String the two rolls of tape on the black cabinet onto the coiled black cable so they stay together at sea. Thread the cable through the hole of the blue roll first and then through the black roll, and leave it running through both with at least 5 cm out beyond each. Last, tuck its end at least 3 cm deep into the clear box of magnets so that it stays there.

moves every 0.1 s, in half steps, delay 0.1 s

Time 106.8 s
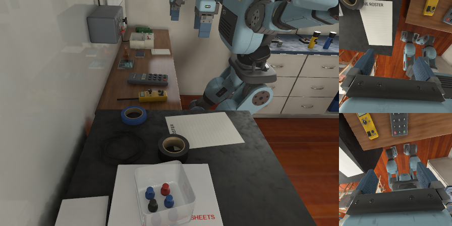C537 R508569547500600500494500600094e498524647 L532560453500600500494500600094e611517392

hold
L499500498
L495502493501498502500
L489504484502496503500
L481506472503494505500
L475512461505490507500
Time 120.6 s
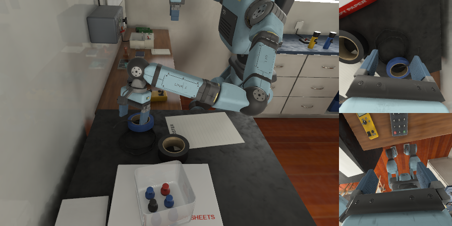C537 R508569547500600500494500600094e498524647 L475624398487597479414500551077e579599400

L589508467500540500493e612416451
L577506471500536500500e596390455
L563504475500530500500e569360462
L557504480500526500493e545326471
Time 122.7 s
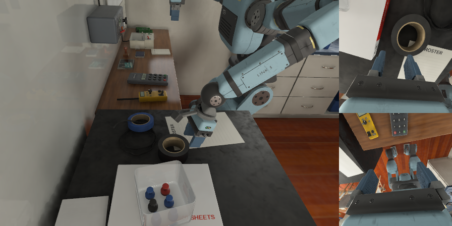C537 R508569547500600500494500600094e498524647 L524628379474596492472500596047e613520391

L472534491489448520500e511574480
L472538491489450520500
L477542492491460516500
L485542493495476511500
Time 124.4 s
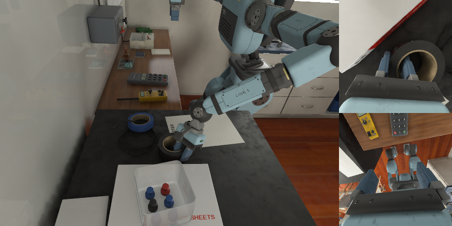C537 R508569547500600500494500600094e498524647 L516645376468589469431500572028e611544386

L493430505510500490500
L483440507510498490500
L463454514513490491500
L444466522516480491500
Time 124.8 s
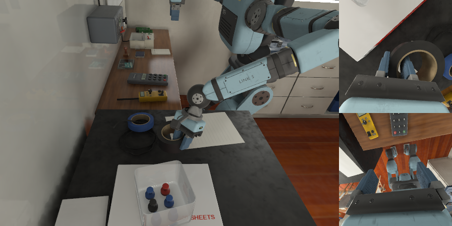C537 R508569547500600500494500600094e498524647 L514631378474593475431500572028e612537387

L429480530516474491500
L416488534514472492500
L413492536514470492500
L410492539514470492500
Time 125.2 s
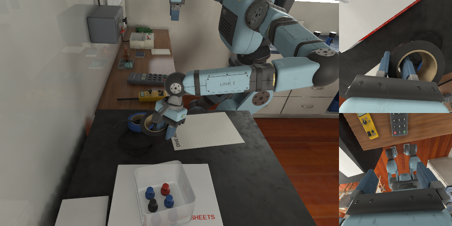C537 R508569547500600500494500600094e498524647 L500626384485597483419498558028e605564386

L409490541514472492500e391596540
L411490540514472492500e389566543
L414490538514474492500e393546546
L422492535513476494500
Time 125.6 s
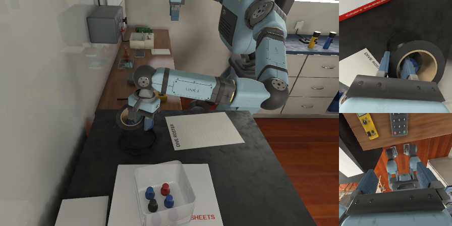C537 R508569547500600500494500600094e498524647 L480624392495600493408498538028e582588395

L442492526509482496500
L465494517504488499500
L486496508
hold
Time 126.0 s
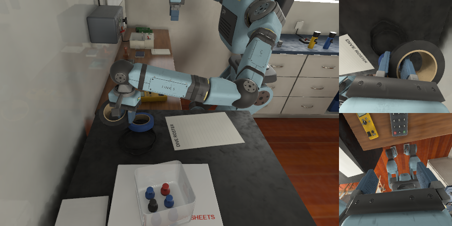C537 R508569547500600500494500600094e498524647 L467623398500600500403500524028e565593403

hold
hold
L500498500
L500498500
L500504500503500500500
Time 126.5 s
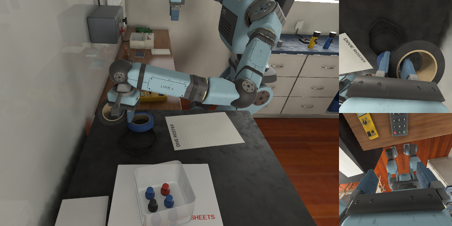C537 R508569547500600500494500600094e498524647 L466623398500600500403500524028e565593403

L500516500
L500530500
L500540500502500499500
L501544502504500499500
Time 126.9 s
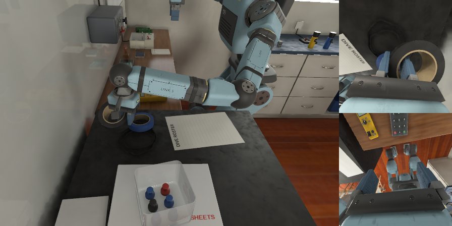C537 R508569547500600500494500600094e498524647 L466627398500600501403500524028e565594404

L501546504
L502536510503512500500
L503520522501536502500
L508506533497552502500
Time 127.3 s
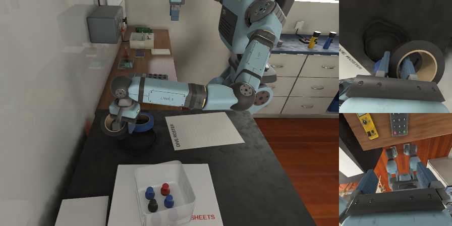C537 R508569547500600500494500600094e498524647 L466636399501600503404500528028e566598405

L513498540495556503500
L516494537493550505500
L521494530491536509500
L523494526489526512500
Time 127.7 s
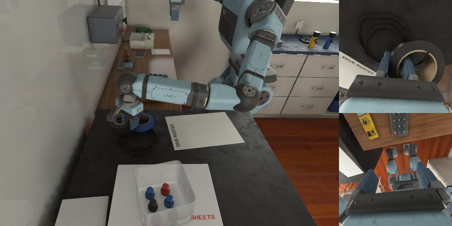C537 R508569547500600500494500600094e498524647 L469637407499600499423500563028e569597403

L524494524489524512500
L525496519485528518500e546480475
L524500517483534524500e557472470
L523504516479532527500
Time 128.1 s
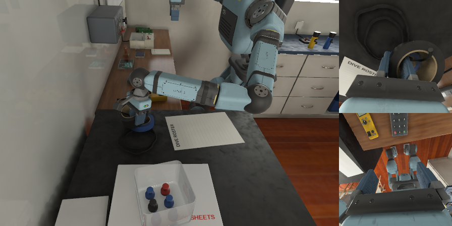C537 R508569547500600500494500600094e498524647 L474636412487599490438500578028e579595399

L518508512476524524500
L511510509475516520500
L506510508479508515500
L503506505486502508516
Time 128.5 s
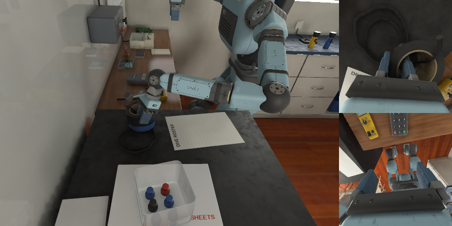C537 R508569547500600500494500600094e498524647 L478638415466591477454506589028e589591394

hold
hold
hold
L500502500
